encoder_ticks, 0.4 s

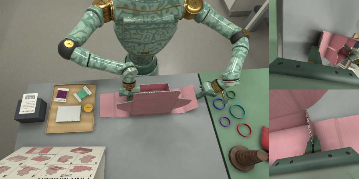R joints 108 32 -114 115 78 -81 116, 533 -124 27, 50 0 -87, 2 -100 1, 3. L joints 73 60 -65 97 127 -80 54, 530 242 49, 11 -58 -81, 2 -81 58, 0. Torso joints 259. Base. Camera 883 -135 911, -44 4 -89, 7 100 2
3278,2416,753,3362,2934,1125,3367,3,2883,2732,1303,3150,3490,1142,2662,0,259,0,0,2048

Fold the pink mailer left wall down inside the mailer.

3271,2411,746,3357,2924,1123,3368,0,2868,2691,1291,3157,3434,1180,2689,0,258,0,0,2048
